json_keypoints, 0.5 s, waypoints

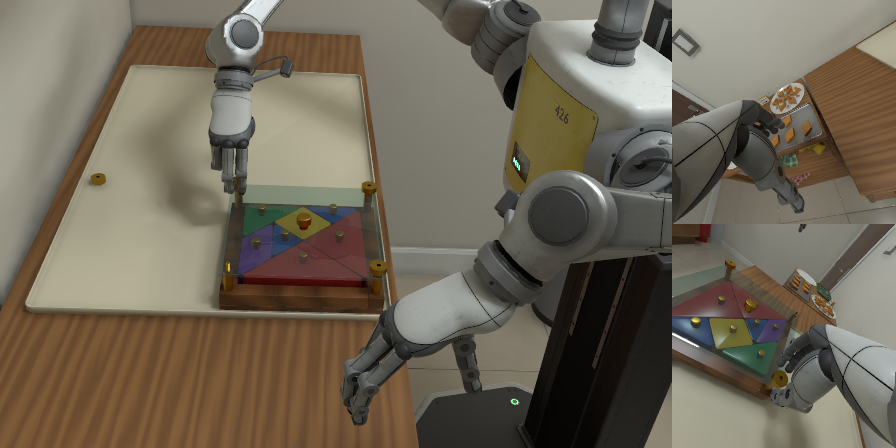R 557 -215 94, 0 1 -100, 29 96 1, 35, tips 14 25 134, 26 77 135, 6 76 135, -11 44 67. L 472 423 234, 0 0 -100, -100 0 0, 104, tips 9 10 133, 25 -112 135, 6 -113 135, -11 -113 131. Base. Camera 714 936 810, -23 -79 -57, -97 24 6
{"right": {"points": [557.4, -216.2, 214.2, 549.5, -241.8, 94.0, 565.3, -188.8, 94.4], "thumb": [14.4, 25.0, 134.1], "index": [25.5, 76.7, 135.2], "middle": [6.5, 76.4, 135.2], "ring": [-10.8, 43.6, 66.9]}, "left": {"points": [472.0, 422.7, 354.0, 410.5, 422.6, 233.8, 534.2, 422.6, 234.2], "thumb": [8.8, 9.9, 133.1], "index": [24.9, -112.4, 134.9], "middle": [6.5, -112.6, 135.3], "ring": [-11.3, -113.3, 131.3]}, "base": [0.0, 0.0, 0.000]}

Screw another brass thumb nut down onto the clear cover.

{"right": {"points": [556.5, -216.3, 228.8, 557.2, -243.3, 108.6, 555.0, -187.8, 109.0], "thumb": [14.2, 24.8, 134.0], "index": [26.1, 76.4, 135.2], "middle": [6.4, 77.1, 134.6], "ring": [-10.8, 43.5, 70.6]}, "left": {"points": [471.8, 422.6, 354.1, 410.3, 422.5, 233.9, 534.0, 422.5, 234.3]}}
